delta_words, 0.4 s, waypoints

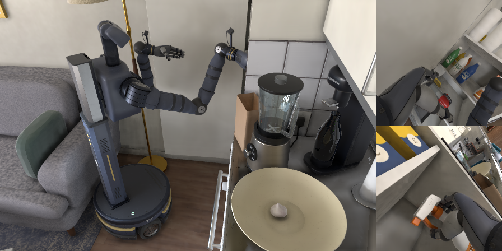R 331 515 1204, 99 14 -5, -5 -1 -100, 56, tips 13 10 124, 20 82 126, 4 80 126, -13 80 122, -27 77 110. L -100 606 1529, 72 27 -64, -66 -1 -75, 96, tips 15 12 123, 21 -106 124, 4 -106 125, -13 -107 122, -28 -104 102. Camera 1728, -3 59 81, 100 5 0

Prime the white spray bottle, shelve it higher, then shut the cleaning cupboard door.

R left 1 tipaway 0 close 4t500500500i500500500m500500501r500501500l500500500 L left 1 up 1 tipaway 0
